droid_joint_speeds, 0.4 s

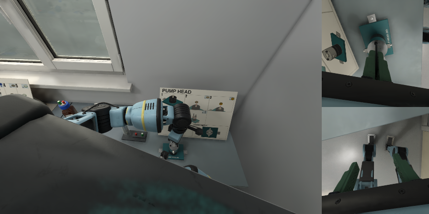R joints 36 -1 -82 109 30 -111 75, 172 77 128, 1 0 -100, 30 -95 0, 70. L joints 58 22 -75 96 54 -92 150, 392 69 132, 2 0 -100, -99 16 -2, 4. Torso joints 519. Base. Head 22 48. Camera 82 29 721, 62 25 -74, 37 -93 0

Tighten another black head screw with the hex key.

[0.00, 0.00, 0.00, 0.00, 0.00, 0.00, 0.00, 0.37, -0.02, 0.00, -0.01, -0.03, -0.02, 0.03, -0.01, 1.00, 0.000, 0.000, 0.000, 0.000, 0.00, 0.00]
